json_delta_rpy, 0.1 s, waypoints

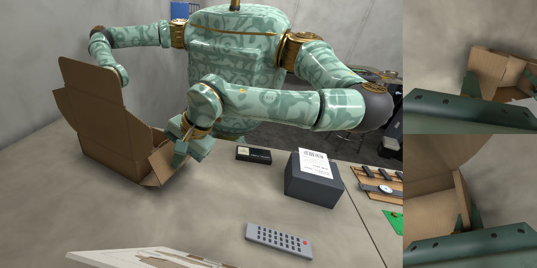R 540 -212 23, 42 3 -91, 8 -100 1, 9. L 514 96 70, 8 -34 -94, 7 -94 35, 0. Base. Camera 818 359 414, -72 -46 -53, -57 82 6

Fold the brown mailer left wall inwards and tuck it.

{"right": {"position": {"x": 1.2, "y": 0.5, "z": -5.4}, "rotation": {"roll": -0.8, "pitch": -1.5, "yaw": -0.7}, "grip": 0.00}, "left": {"position": {"x": 1.2, "y": -17.6, "z": 13.7}, "rotation": {"roll": 4.7, "pitch": -0.8, "yaw": -0.1}}, "base": {"forward": 0.0, "left": -0.2, "turn_left": -0.1}}
